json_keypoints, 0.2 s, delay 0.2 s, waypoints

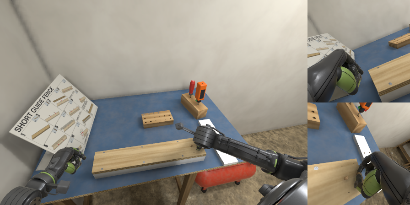R 359 -420 855, 1 -1 -100, 48 -88 1, 0, tips 17 38 106, 19 56 108, 7 45 63, -10 43 56, -22 42 51. L 507 73 908, 30 -47 -83, -85 26 -46, 0, tips 21 -44 80, 17 -48 124, 6 -44 75, -10 -40 66, -22 -38 59. Base. Camera 98 -40 1449, 69 -35 -63, -45 -89 0
{"right": {"points": [358.1, -419.0, 975.1, 354.1, -411.0, 855.0, 363.7, -428.6, 855.2], "thumb": [16.7, 37.9, 106.1], "index": [19.1, 55.6, 107.8], "middle": [6.8, 44.6, 63.0], "ring": [-10.2, 43.1, 56.1], "little": [-22.4, 41.6, 51.0]}, "left": {"points": [470.0, 129.4, 1007.6, 498.0, 76.0, 903.3, 515.1, 70.8, 912.5], "thumb": [21.2, -44.3, 80.4], "index": [17.4, -47.6, 124.1], "middle": [6.1, -43.6, 74.7], "ring": [-9.8, -40.2, 66.4], "little": [-22.3, -38.5, 59.4]}, "base": [0.0, 0.0, 0.000]}

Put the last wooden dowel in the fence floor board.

{"right": {"points": [357.9, -419.1, 973.8, 351.0, -405.7, 853.7, 365.9, -433.0, 853.8], "thumb": [17.7, 28.6, 106.1], "index": [17.6, 64.0, 107.9], "middle": [6.8, 44.6, 69.0], "ring": [-10.2, 42.1, 59.1], "little": [-21.4, 38.6, 54.0]}, "left": {"points": [470.5, 128.8, 1007.4, 498.6, 75.5, 903.2, 515.6, 70.3, 912.3], "thumb": [21.7, -44.4, 80.0], "index": [16.6, -47.2, 124.6], "middle": [6.1, -43.0, 74.9], "ring": [-9.9, -40.3, 66.7], "little": [-21.8, -38.4, 60.1]}, "base": [-0.1, 0.0, 0.000]}
